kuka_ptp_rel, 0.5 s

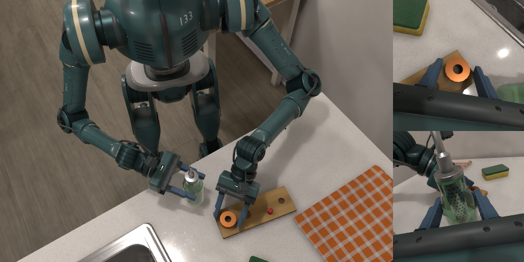R joints 11 23 -31 113 -123 34 -29, 471 0 96, 56 81 -18, 82 -57 0, 57. L joints 46 33 -58 100 -138 57 20, 560 70 42, 56 -42 -72, -59 -80 1, 59. Torso joints 467. Base. Camera 867 -47 1041, -52 8 -85, 22 98 -4

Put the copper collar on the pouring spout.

R: GRIP(47.4)
L: PTP_REL {A1 -0.52, A2 -0.34, A3 -0.32, A4 -1.01, A5 -0.45, A6 -1.09, A7 -0.37}
L: GRIP(18.9)
